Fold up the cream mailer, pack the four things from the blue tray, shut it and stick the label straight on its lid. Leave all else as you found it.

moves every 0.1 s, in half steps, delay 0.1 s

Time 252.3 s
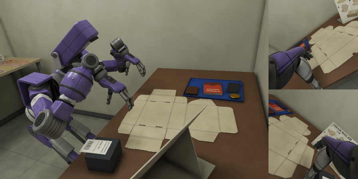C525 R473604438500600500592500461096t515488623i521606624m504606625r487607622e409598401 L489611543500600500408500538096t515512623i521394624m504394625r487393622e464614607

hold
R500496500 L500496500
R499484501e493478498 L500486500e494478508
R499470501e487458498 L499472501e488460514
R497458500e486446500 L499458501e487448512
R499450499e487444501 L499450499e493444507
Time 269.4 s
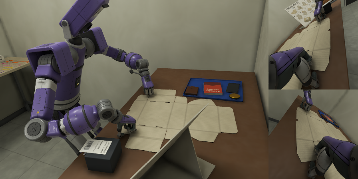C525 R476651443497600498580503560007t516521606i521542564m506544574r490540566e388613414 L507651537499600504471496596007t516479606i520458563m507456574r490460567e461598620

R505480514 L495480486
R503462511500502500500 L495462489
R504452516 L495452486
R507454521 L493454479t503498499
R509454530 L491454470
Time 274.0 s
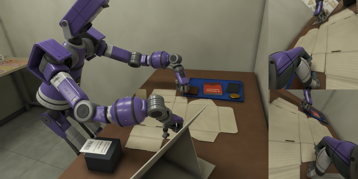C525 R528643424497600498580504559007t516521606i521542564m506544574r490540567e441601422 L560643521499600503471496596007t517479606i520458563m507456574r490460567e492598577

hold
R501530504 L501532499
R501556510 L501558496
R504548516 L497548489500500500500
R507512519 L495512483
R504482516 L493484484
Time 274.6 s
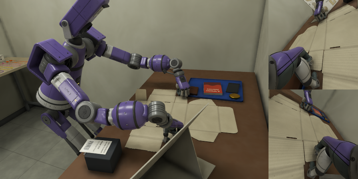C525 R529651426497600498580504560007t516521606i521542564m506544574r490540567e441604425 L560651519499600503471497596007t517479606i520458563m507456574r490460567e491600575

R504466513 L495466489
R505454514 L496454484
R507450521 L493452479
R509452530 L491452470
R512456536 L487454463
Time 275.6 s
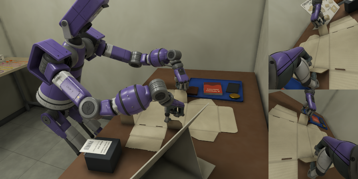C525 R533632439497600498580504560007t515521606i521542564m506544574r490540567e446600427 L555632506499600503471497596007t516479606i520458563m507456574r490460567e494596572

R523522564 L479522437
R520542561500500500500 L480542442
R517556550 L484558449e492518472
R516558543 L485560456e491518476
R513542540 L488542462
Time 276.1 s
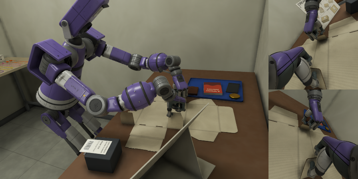C525 R538638455496600498580504560007t516521606i521542564m506544574r490540567e450603435 L550638490499600504471496596006t517478606i520458563m507456574r490460567e494598562

R507538530 L489536472
R505532517 L493532481
R504520507 L497520491
R500500497 L501502501
R492470474 L508470526
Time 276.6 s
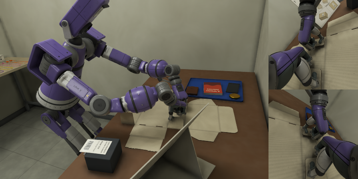C525 R540647461497600498580504560007t516521606i521542564m506544574r490540567e451605440 L548647484499600503471496596007t517479606i520458563m507456574r490460567e492601557

R483440447 L517440553
R479422435 L521422565
R474422433 L520420570
R457440436500496500500 L506440578500504500500
R438464435500492500500 L491464589500508500500
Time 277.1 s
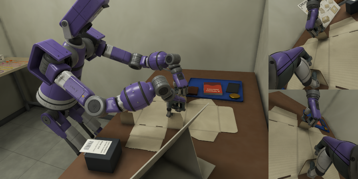C525 R536632449498600498580503560007t516521606i521542564m506544574r490540567e449601431 L552632496500600503471497596007t517479606i520458563m507456574r490460567e494597567

R421488438501490501500 L474488597501510501500
R412500435500488503500 L468500605501512501500
R415520435500488503500 L471520603501512501500
R422536433501490501500 L477536600500510503500
R424548429501490501500 L481548601500508503500
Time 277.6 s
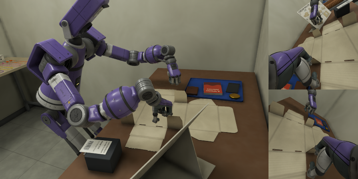C525 R517629432498600497575503566007t516521606i521542564m506544574r490540567e433604418 L546629522501600504480497598007t517479606i520458563m507456574r490460567e489597588

R428550431501490501500 L483548600500508500500e459500567
R426552429500492503500 L484552602500510500500e459496561
R432548435499492501500 L487548593500508500500
R457532458 L492532561501504501500
R485512484
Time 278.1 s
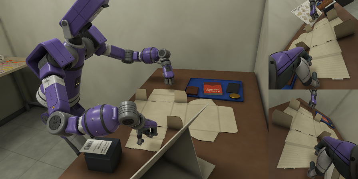C525 R497641414498600497569503572007t516521606i521542564m506544574r490540567e414606410 L542641548501600503488497599007t517479606i520458563m507456574r490460567e478598605

R500502497501500501500
hold
hold
hold
hold
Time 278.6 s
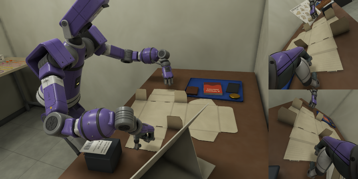C525 R495643411498600498569503573007t516521606i521542564m506544574r490540567e413606410 L542643551500600504488496599007t517479606i520458563m507456574r490460567e477598606

R501516504 L500516500
R503532509 L499532499
R503540509 L499542499499500501500
R504536507 L497538497
R505524514 L496522490
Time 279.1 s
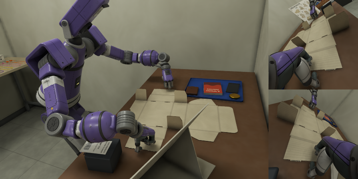C525 R496649413497600498569503573007t516521606i521542564m506544574r490540567e413608411 L541649550499600503488497599007t517479606i520458563m507456574r490460567e476600605

R507508519 L495506483
R504494516 L493494484
R503486509 L497486491
R503480506 L497482494
R503478506 L497478494
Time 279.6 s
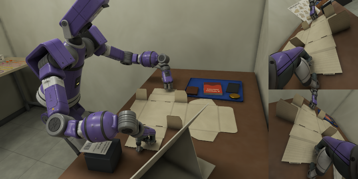C525 R497649415497600497569504573009t515519607i521542564m506544574r490540567e413609412 L540649548500600503488497599009t515481608i520458563m507456574r490460567e476601604

R501478507 L499478493
R501478510 L497478491
R503478511 L497478489
R505478511 L497478489
R505478514 L496478487
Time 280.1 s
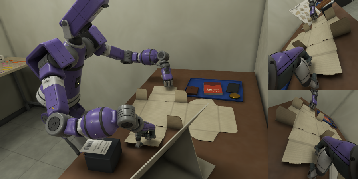C525 R497644416498600497568504573009t514519608i521542564m506544574r490540567e413607411 L540644547500600503488497599009t515481608i520458563m507456574r490460567e477599605

R507480516500500500500 L495478486
R505480517 L495480483
R504482513 L496484487
R499500499 L501500501
R493518481 L507518519
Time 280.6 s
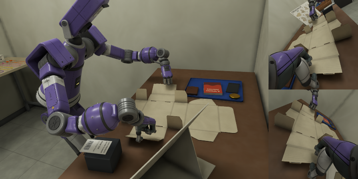C525 R498639419498600497568504573009t515519607i521542564m506544574r490540567e415606411 L539639545500600503488497599009t515481608i520458563m507456574r490460567e478598605

R491532470 L509532527
R491538470 L511538528
R492544480 L507544521
R496546490 L503546509
R500532497 L500530503
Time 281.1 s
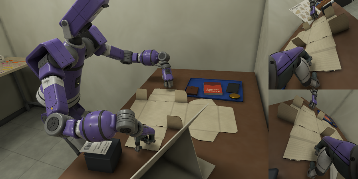C525 R496648413498600497568504573007t516521606i521542564m506544574r490540567e413607411 L541648551499600503488497599007t517479607i520458563m507456574r490460567e476600605

hold
R500500500
L500502500
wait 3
R500498500
hold
hold
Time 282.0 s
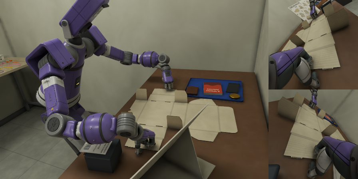C525 R496651413498600497568504573007t516521606i521542564m506544574r490540567e412608412 L541651551500600503488497599007t517479606i520458563m507456574r490460567e476601605

hold
R501500507 L499500493500502500500
R503502514 L497502486
R503502517500502500500 L497502483500502500500
R503502514 L499502484
R501502510 L499502490
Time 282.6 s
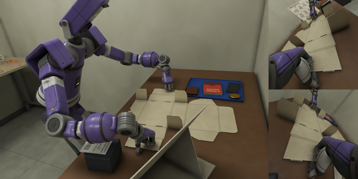C525 R496651415498600497569504572007t516521606i521542564m506544574r490540567e412609412 L541651549500600503489497599007t516479606i520458563m507456574r490460567e477602603

R500500506 L500500494
R501494504 L499494496
R501486504 L499486496
R501480504 L499480496
R501478504 L499478496
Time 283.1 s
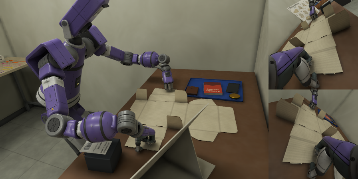C525 R496650416498600497569504572008t515520607i521542564m506544574r490540567e412609412 L541650548499600504489496599008t516480607i520458563m507456574r490460567e477601603

R503478506 L499478493
R504478507 L499478493
R503478509 L497478491
R503480509 L497480491
R501488507 L499486493
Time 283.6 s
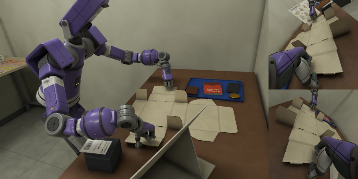C525 R496644417498600497569504572008t515520607i521542564m506544574r490540567e413608411 L541644547500600503489497599008t515480607i520458563m507456574r490460567e477600604

hold
hold
hold
R504488510503500500500 L497488489
R505478517 L493476481
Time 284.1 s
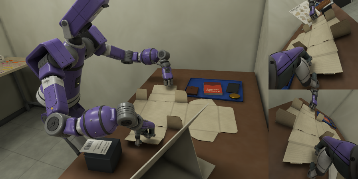C525 R497642417498600497569504572008t515520607i521542564m506544574r490540567e413607411 L540643546500600503489497599008t515480607i520458563m507456574r490460567e478599604

R508472523 L492470477
R508474523 L493474476
R508476526 L492476474
R509482524 L492480474
R505490517 L495488483
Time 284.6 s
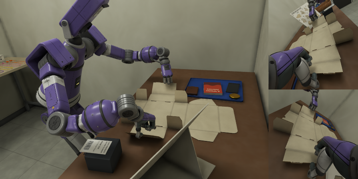C525 R498635422498600498569503572008t515519607i521542564m506544574r490540567e415606411 L539635541500600504489496599008t515480607i520458563m507456574r490460567e479598604

L497496491
hold
hold
R495512489 L504512513
R491524473 L509524527e494496511
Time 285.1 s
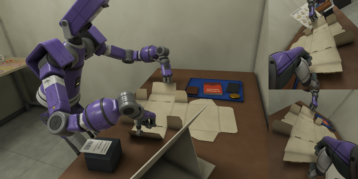C525 R499634423498600498569503572008t515520607i521542564m506544574r490540567e416606411 L538634540500600503489497599008t516480607i520458563m507456574r490460567e480598603

R488534467 L511532534
R488534467 L512534533
R488538467 L511538531
R491540470 L511540528
R493546481 L507544519
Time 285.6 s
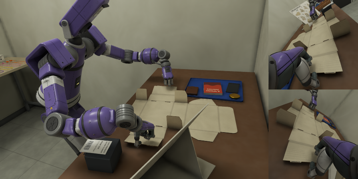C525 R496644415498600498569503572007t516521606i521542564m506544574r490540567e412607411 L541644549499600503489497599007t517479607i520458563m507456574r490460567e478598605

R499546493 L503546509
R499530499 L500532503
R500512500
hold
hold
R501502504499502501500 L499502493
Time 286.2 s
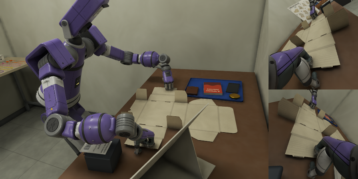C525 R495651413498600498569503572007t516521606i521542564m506544574r490540567e412609412 L542651551500600503489497599007t517479606i520458563m507456574r490460567e477601604

R503502511 L497502486
R505502520 L493502479
R507500524 L492502477
R508500526 L491502476
R507500521 L492500477
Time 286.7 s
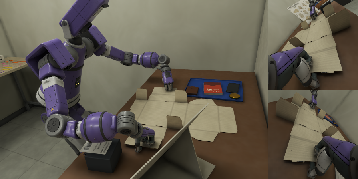C525 R496651417497600497570504572007t516521606i521542564m506544574r490540567e412610413 L541651547500600503489497599007t516479606i520458563m507456574r490460567e477602603

R507492516 L495492483
R504482510 L497482489
R503476506 L500476494
R503474506 L497474494
R503470509 L497470491
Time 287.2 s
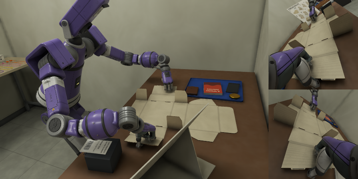C525 R497648420497600497570504572007t516521606i521542564m506544574r490540567e413610413 L539648543500600503489497599007t516479607i520458563m507456574r490460567e477601602

R504466513 L496468487
R505468514 L495468486
R505466514 L495466486
R505464517 L495462483
R507464519 L493462481
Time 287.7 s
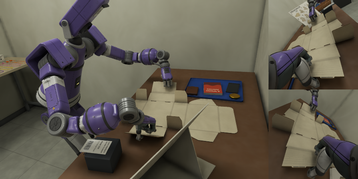C525 R498640424497600497570504572007t516521606i521542564m506544574r490540567e415608412 L538640540500600503489497599007t516479607i520458563m507456574r490460567e479599603

R507462521 L493462479
R507462521 L493462479
R509464527 L489464474
R511464531 L489464469
R512462536 L488464464
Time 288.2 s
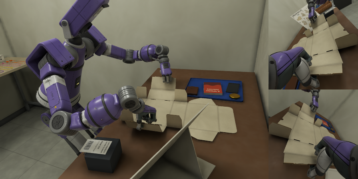C525 R500629430497600497570504572008t516520606i521542564m506544574r490540567e420606412 L536629534500600503489497599007t516479607i520458563m507456574r490460567e482597601

R512464536 L488464464
R513468537 L487468463
R515474538 L485474462
R515476541 L485476459
R512478533 L489478466
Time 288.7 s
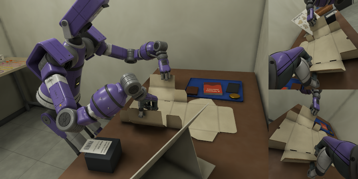C525 R504621440497600497570504572008t516520607i521542564m506544574r490541567e427604414 L533621524500600503489497599008t516480607i520458563m507456574r490460567e486596595

R499488496r500500499 L503488506r500500499
R484496452 L518496547
R473488426 L526488573
R473470423 L527470577
R478444440 L520444561
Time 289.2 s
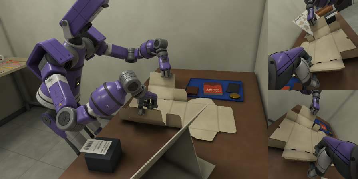C525 R502618434497600498570504572007t516521606i521542564m506544574r490541566e424602412 L535618529500600503489497599007t516479607i520458563m507456574r490460566e485594599

R489430466 L511430534
R496450484 L505450514
L503482506
R499500499
hold
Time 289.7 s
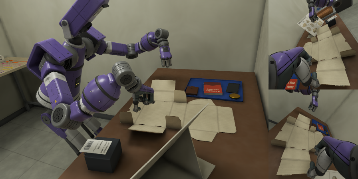C525 R499606425497600498570504572007t516521606i521542564m506544574r490541566e424596407 L538606538500600503489497599007t517479606i520458563m507456574r490460566e486588602

Li500500501
Lt501502504i500505513m499500505r500500501
Lt501510513i500500541m499498521r500502513
Lt500522517i501470558m498477542r498490539
Lt499525512i503438545m498445543r497453553
Lt498522503i502441518m499448527r496436539
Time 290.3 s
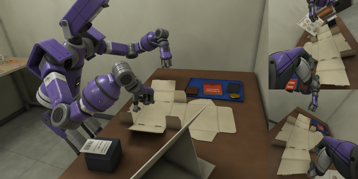C525 R499606425497600498570504572007t516521606i521542564m506544574r490541566e424596407 L538606539500600503489497599035t517495623i522445618m504445609r489457596e486588602

Li499465499m500466507r500454515
Lt499506499i499486497m500484500r501479499
Lr501489498
hold
Rt500500501i500498503
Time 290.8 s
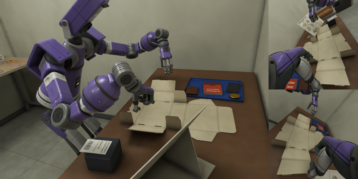C525 R499606425497600498570504572007t516521606i521542564m506544574r490541566e424596407 L538606538500600503489497599096t515512623i522394624m504395625r488395622e486588602

Rt501496508i500494523m499500510r500499504
Rt501486516i500510550m498508529r500498521
Rt500475516i501547557m498536546r498522548
Rt501475508i500566534m498558537r497558550
Rt499482500i500551508m500551518r498560530
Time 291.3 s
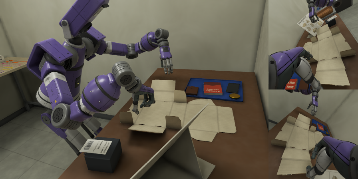C525 R499606425497600498570504572032t517506623i521553617m504554607r490540592e424596407 L538606538500600503489497599096t515512623i522394624m504394625r488393622e486588602

Rt498491498i500523497m501526503
Ri500508498m500510500r500516498
Rr500509499
Rr500506499
hold
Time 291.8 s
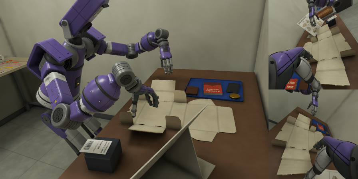C525 R499606425497600498570504572096t515488623i521605625m504606626r487604622e424596407 L538606538500600503489497599096t515512623i522394624m504394625r488393622e486588602

hold
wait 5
R511512543499490499500 L468512489500510494500t500494502i499502501m500502500r500502500e487504518
R518522585500480497500 L435524479499520490500t500488501i499508501m500508500r500508500
R522528607500476497500 L421530476496524487500t500485501i500511501m500512500r500512500
R522526604500478497500 L424526476496522487500t500489500i500513500m500512500r500511500
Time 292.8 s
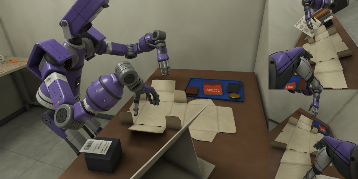C525 R501609436498600497563503578096t515488623i521605624m504606626r487607621e429599412 L530609536505600503498497600088t515503625i521400625m504399625r488399622e482590606

R523528605501476496500 L421528473496524487500t500490500i500512500m500512500r500511500
R522528604501476496500 L421528473495524489500t500488500i500512500m500512500r500511500
R521528602501476499500 L423528474496524490500t500488500i500512500m500512500r500511500
R522526601500476497500 L424526476497524489500t500490500i500512500m500512500r500512500
R522528604501476496500 L423528474496524487500t500491500i500512500m500512500r500512500
